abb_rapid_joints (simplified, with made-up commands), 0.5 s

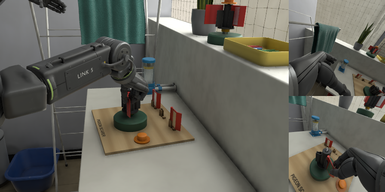R joints 53 52 -52 93 74 -57 27, 582 -211 970, -10 36 -93, 98 21 -3, 6, tips 15 28 105, 20 46 107, 6 48 105, -8 36 47, -18 35 43. L joints -11 71 40 138 80 -62 91, 431 266 1209, 36 -78 -51, -90 -44 5, 81, tips 13 10 103, 18 -89 104, 3 -89 105, -11 -90 102, -24 -88 86. Torso joints 758. Base. Camera 353 -867 1257, 36 86 -37, 92 -38 1
T_ROB_R: MoveAbsJ [52.5,52.1,-52.2,93.3,73.7,-56.7,26.7], v10, fine, tool0;
T_ROB_R: g_MoveTo 5.9;
T_ROB_R: Set_thumb [14.5,28.2,105.0];
T_ROB_R: Set_index [19.7,45.8,106.5];
T_ROB_R: Set_middle [5.7,47.6,104.6];
T_ROB_R: Set_ring [-8.4,35.9,47.2];
T_ROB_R: Set_little [-18.2,35.1,43.0];
T_ROB_L: MoveAbsJ [-10.8,70.9,40.3,138.2,79.6,-61.6,90.6], v10, fine, tool0;
T_ROB_L: g_MoveTo 80.6;
T_ROB_L: Set_thumb [12.6,10.3,103.3];
T_ROB_L: Set_index [17.8,-89.0,104.3];
T_ROB_L: Set_middle [3.3,-89.5,105.3];
T_ROB_L: Set_ring [-10.6,-90.1,102.1];
T_ROB_L: Set_little [-23.7,-87.9,85.8];
Set_torso [757.5];
Set_base [0.0,0.0,0.0];

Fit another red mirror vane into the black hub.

T_ROB_R: MoveAbsJ [49.3,54.0,-53.0,107.8,60.3,-58.9,48.4], v150, fine, tool0;
T_ROB_R: g_MoveTo 29.3;
T_ROB_R: Set_thumb [12.3,18.4,104.4];
T_ROB_R: Set_index [20.0,59.9,105.0];
T_ROB_R: Set_middle [5.7,60.2,104.7];
T_ROB_R: Set_ring [-8.3,33.9,54.6];
T_ROB_R: Set_little [-17.4,32.5,48.0];
T_ROB_L: MoveAbsJ [-10.8,71.0,40.1,138.1,79.5,-61.4,90.6], v10, fine, tool0;
